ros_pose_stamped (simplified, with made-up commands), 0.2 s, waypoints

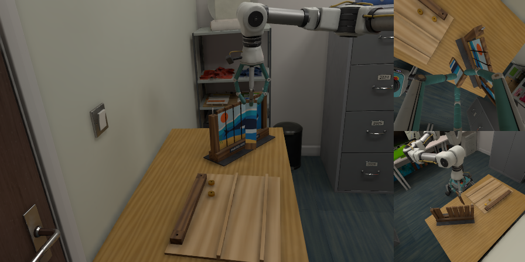R 513 -523 231, 1 -12 -99, -16 -98 12, 29, tips 0 -14 196, 23 7 198, -24 7 198. Base. Camera 679 574 595, 3 -92 -38, -100 0 -8
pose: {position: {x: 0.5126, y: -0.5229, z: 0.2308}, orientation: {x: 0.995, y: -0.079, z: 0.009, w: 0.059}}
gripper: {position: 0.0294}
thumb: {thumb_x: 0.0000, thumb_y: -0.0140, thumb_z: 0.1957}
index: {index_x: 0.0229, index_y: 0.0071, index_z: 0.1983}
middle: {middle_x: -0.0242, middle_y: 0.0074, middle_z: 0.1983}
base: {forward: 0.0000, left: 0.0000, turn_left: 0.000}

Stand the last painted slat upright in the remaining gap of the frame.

pose: {position: {x: 0.4889, y: -0.5652, z: 0.2307}, orientation: {x: 0.990, y: 0.092, z: 0.023, w: 0.106}}
gripper: {position: 0.0145}
thumb: {thumb_x: 0.0000, thumb_y: -0.0138, thumb_z: 0.1956}
index: {index_x: 0.0058, index_y: 0.0037, index_z: 0.1935}
middle: {middle_x: -0.0073, middle_y: 0.0038, middle_z: 0.1938}
base: {forward: 0.0001, left: -0.0002, turn_left: 0.000}
